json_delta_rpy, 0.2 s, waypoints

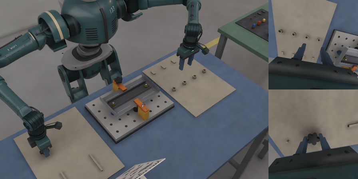R 373 -486 883, 0 0 -100, 100 1 0, 39. L 444 274 1024, 0 0 -100, 0 -100 0, 50. Base. Camera 1122 -622 1971, -53 45 -72, 62 78 3

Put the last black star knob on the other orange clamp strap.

{"right": {"position": {"x": 30.6, "y": 103.3, "z": 70.0}, "rotation": {"roll": -0.1, "pitch": -0.2, "yaw": 25.0}, "grip": 0.26}, "left": {"position": {"x": -0.2, "y": -0.6, "z": 0.1}, "rotation": {"roll": -0.9, "pitch": 0.2, "yaw": 0.0}}, "base": {"forward": 0.0, "left": 0.3, "turn_left": 0.0}}
